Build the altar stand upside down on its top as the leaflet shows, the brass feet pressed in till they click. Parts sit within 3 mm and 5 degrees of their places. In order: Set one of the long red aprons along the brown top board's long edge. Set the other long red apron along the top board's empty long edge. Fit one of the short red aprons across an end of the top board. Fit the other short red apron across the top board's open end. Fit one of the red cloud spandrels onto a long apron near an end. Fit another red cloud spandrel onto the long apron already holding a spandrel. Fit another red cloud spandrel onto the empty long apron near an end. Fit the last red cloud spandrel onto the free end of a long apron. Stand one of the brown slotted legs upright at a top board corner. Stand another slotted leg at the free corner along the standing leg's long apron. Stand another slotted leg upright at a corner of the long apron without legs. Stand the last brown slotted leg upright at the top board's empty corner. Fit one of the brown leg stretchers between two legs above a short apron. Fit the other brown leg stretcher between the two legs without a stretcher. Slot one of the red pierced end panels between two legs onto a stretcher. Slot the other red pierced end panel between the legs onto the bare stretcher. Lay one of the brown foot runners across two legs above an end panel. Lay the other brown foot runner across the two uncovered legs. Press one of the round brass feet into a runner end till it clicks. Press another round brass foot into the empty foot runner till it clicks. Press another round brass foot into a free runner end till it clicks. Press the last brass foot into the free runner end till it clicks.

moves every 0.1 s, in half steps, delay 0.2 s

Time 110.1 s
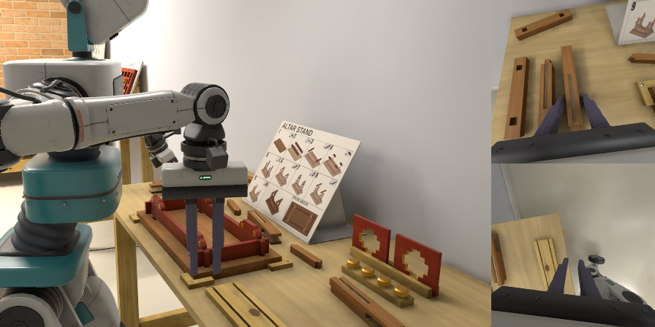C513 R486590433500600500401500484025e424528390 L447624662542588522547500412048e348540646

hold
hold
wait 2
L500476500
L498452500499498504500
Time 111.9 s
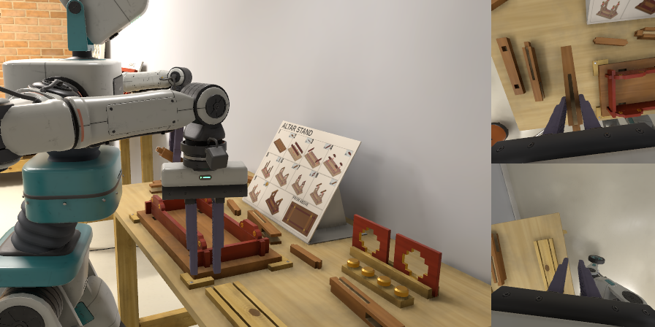C513 R486590433500600500401500484025e424528390 L442588635485599492547500412030e381531662

L493458430483500530500
L491458430483500532500
L493460430483500532500
L493460428483500532500
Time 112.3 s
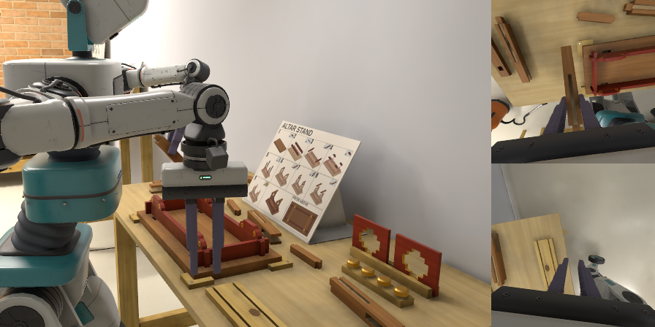C513 R486590433500600500401500484025e424528390 L440579619462590481546500411030e398528663

L493460428483500532500
L493462428483500530500
L493464426483500530500e559490485
L495466426483500532500e562492481
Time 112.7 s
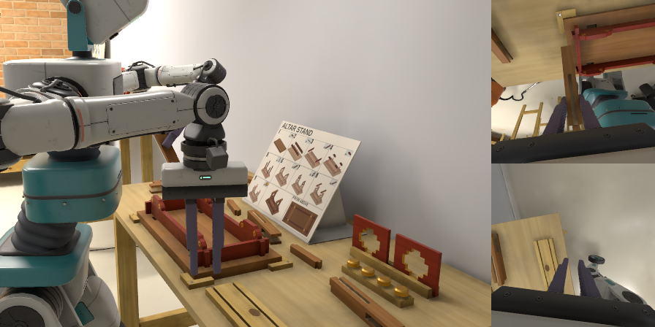C513 R486590433500600500401500484025e424528390 L439570604442576470546501411030e414526661

L495468426483498532500e560502479
L495472428483498530500e552504480
L497486443486498524500
L498498461489500517500
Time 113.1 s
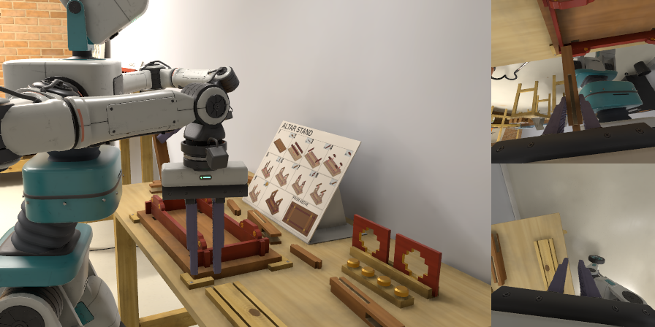C513 R486590433500600500401500484025e424527390 L438563587426555462546500411030e427526657

L499502480494500509500
hold
hold
hold
